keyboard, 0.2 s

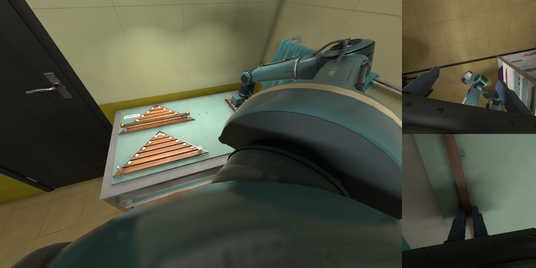R 211 475 569, 0 100 0, -95 0 -33, 14. L -486 266 -246, -1 100 0, 13 0 99, 110. Base. Head -51 48. Camera 503, 0 75 67, 100 0 0

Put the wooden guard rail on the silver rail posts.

R> x14
